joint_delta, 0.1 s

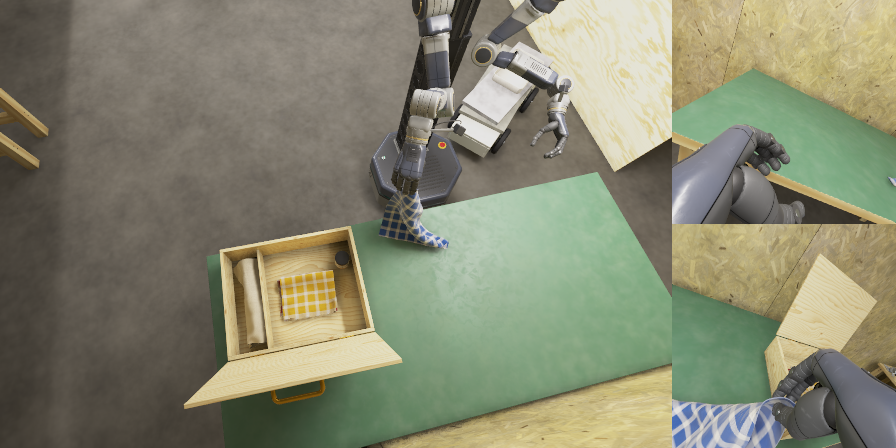R joints -1 43 32 96 -17 -84 -6, 569 -402 1130, 20 -3 -98, 84 -52 18, 0, tips 15 42 123, 21 57 126, 5 54 125, -12 50 121, -28 52 110. L joints 82 -24 -37 99 58 -67 -21, 444 170 954, 39 -80 -46, -91 -42 -3, 46, tips 15 -16 124, 21 -77 125, 4 -77 125, -13 -78 122, -28 -80 109. Torso joints 713. Base. Camera 1006 -730 2060, -38 9 -92, 24 97 0

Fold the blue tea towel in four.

R498514495496478489518500t502516493i499487495m500496498r500501500l500501500 L509487524489519502492501t500500500i500499500m500500500r500499500l500500500
